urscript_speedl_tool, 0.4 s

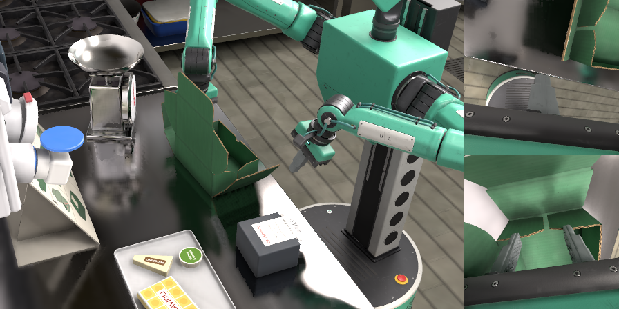R -52 1028 1495, -1 100 0, 85 1 53, 60. L 212 995 1277, -35 92 16, -50 -33 80, 0. Base. Camera 1115, 3 60 80, 100 -5 0

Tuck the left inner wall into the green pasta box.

speedl(in_tool([0.001, 0.000, 0.000, 0.00, 0.00, 0.00]), a=5) # right
rq_move(113) # right
speedl(in_tool([0.200, -0.040, 0.063, -0.18, -0.14, -0.04]), a=5) # left
rq_move(254) # left
set_base([0.000, 0.000, 0.000])
